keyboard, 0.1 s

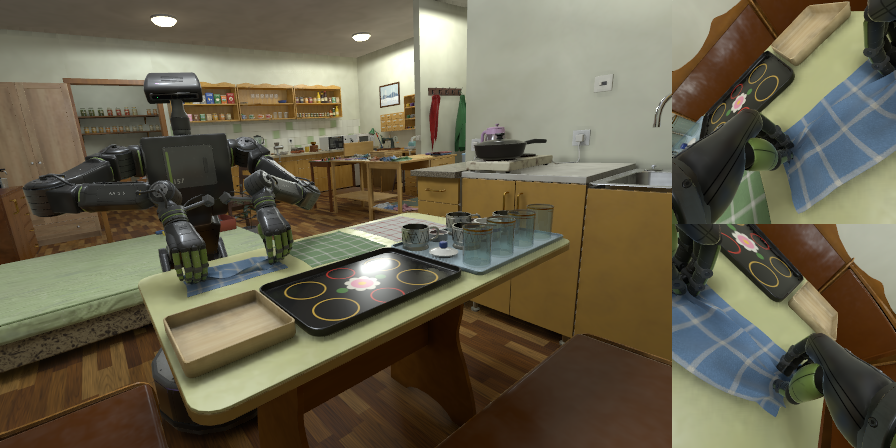R -366 304 823, 0 100 -2, 66 -1 -75, 12, tips 15 34 124, 21 61 125, 4 60 125, -13 58 121, -28 60 109. L -199 306 925, 0 100 0, -47 0 88, 0, tips 16 -43 125, 23 -56 127, 4 -51 125, -12 -52 122, -28 -55 110. Base. Camera 328, -2 23 97, 100 7 0

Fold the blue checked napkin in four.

R> z8 thumb 0 -1 0 L> z11 thumb 0 10 0 index 0 -9 0 middle 0 -10 0 ring 0 -6 0 little 0 -7 0
